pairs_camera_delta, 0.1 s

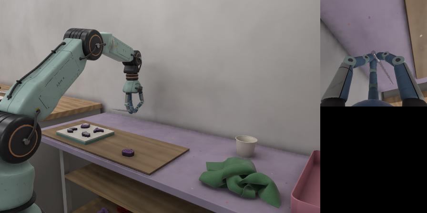R -131 19 1207, 1 98 21, -100 0 3, 4, tips 0 -9 145, 13 8 147, -6 2 144. Camera 357, 1 -98 -22

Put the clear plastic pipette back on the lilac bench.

position x=+7 y=+26 z=+18 rotation rx=+0.7 ry=+0.2 rz=+0.8 grip=-4 thumb thumb_x=+1 thumb_y=+8 thumb_z=-3 index index_x=-18 index_y=-11 index_z=-11 middle middle_x=+14 middle_y=-3 middle_z=-8
